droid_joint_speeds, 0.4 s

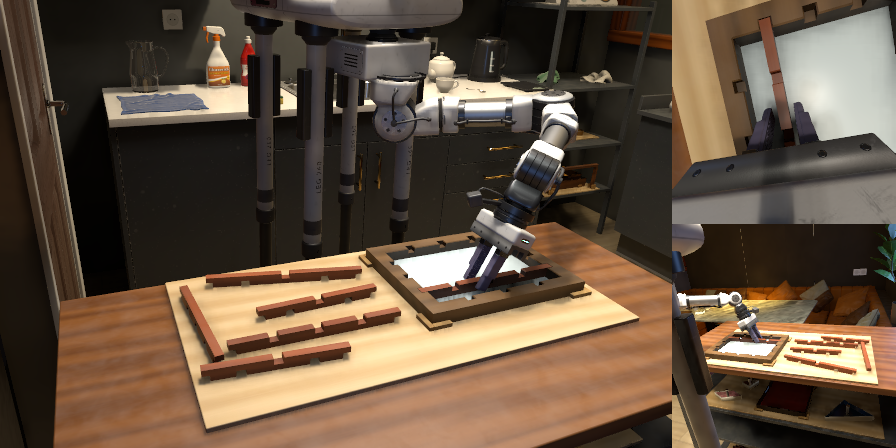R joints -46 97 94 110 67 64 44, 686 -163 35, -9 -43 -90, -98 21 0, 28. Torso joints 608. Base. Camera 1288 -921 544, -74 53 -40, 57 82 3

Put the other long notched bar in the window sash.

[0.01, 0.08, -0.10, -0.01, -0.10, 0.07, -0.03, 0.74, -0.001, 0.000, 0.000, 0.000]
